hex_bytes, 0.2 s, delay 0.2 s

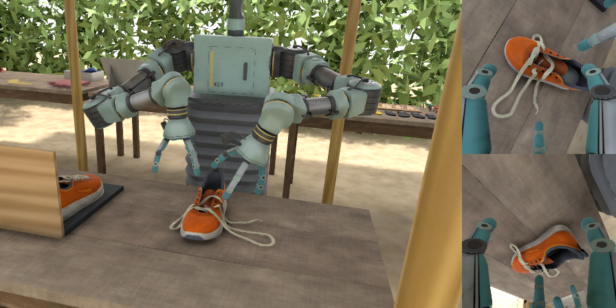R -130 408 1080, 11 99 -6, 99 -10 14, 142, tips 0 -82 146, 71 41 147, -71 41 146. L 25 403 955, -43 89 10, -64 -39 66, 142, tips 0 82 147, 71 -41 146, -71 -41 146. Base. Camera 535, 1 32 95, 100 -5 0

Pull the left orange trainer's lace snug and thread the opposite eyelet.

6A77457FF7B281282F0008008008008008008008008008007BE8CF8058A8700B2B000800800800800800800800800800800800800
